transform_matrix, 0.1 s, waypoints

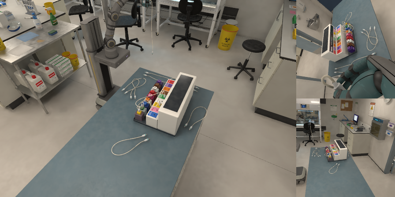R 404 233 1407, 98 16 -12, 5 -79 -61, 8, tips 13 28 105, 20 49 106, 5 49 105. Base. Camera 1248 -1279 1977, -34 60 -72, 87 49 -1
matrix: 0.187 0.052 0.981 0.404 -0.597 -0.787 0.155 0.233 0.780 -0.614 -0.116 1.407; gripper: 0.008; thumb: 0.013 0.028 0.105; index: 0.020 0.049 0.106; middle: 0.005 0.049 0.105
base: 0.000 0.000 0.000

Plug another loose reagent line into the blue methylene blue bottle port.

matrix: 0.187 0.060 0.981 0.405 -0.594 -0.788 0.161 0.233 0.782 -0.613 -0.112 1.407; gripper: 0.000; thumb: 0.015 0.045 0.099; index: 0.019 0.041 0.103; middle: 0.005 0.042 0.102
base: 0.001 -0.019 0.042
